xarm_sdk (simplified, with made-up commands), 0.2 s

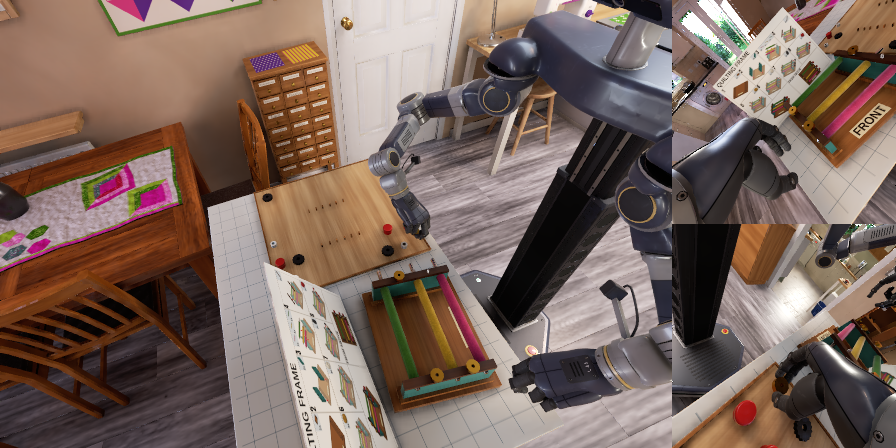R 351 -126 916, 0 0 -100, -36 93 0, 18, tips 15 30 124, 24 63 125, 6 64 125, -10 41 58, -21 40 53. L 383 360 1052, 0 0 -100, -94 34 0, 32, tips 15 -23 124, 23 -70 125, 6 -70 125, -10 -40 66, -22 -39 60. Base. Camera 710 421 1715, -14 -64 -76, -94 33 -10
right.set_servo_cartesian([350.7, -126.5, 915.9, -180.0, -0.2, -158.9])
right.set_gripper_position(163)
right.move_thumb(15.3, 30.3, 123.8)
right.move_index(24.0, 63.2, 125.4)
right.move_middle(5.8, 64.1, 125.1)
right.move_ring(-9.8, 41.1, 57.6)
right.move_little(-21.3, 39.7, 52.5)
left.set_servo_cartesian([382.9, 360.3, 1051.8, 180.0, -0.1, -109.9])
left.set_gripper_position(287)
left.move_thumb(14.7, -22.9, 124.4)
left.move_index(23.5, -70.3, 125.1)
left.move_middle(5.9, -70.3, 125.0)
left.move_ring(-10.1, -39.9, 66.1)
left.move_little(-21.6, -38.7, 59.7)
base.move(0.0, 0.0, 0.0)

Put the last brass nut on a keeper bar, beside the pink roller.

right.set_servo_cartesian([359.2, -100.8, 954.4, -180.0, -0.2, -162.9])
right.set_gripper_position(30)
right.move_thumb(16.2, 44.3, 119.8)
right.move_index(23.0, 55.2, 122.4)
right.move_middle(5.8, 58.0, 122.2)
right.move_ring(-9.8, 41.7, 56.3)
right.move_little(-21.2, 40.4, 52.0)
left.set_servo_cartesian([383.0, 360.5, 1051.7, 180.0, -0.1, -109.9])
left.set_gripper_position(284)
left.move_thumb(15.4, -23.2, 123.6)
left.move_index(23.5, -70.4, 125.1)
left.move_middle(5.9, -70.3, 124.9)
left.move_ring(-10.2, -40.1, 65.6)
left.move_little(-21.3, -38.7, 59.7)
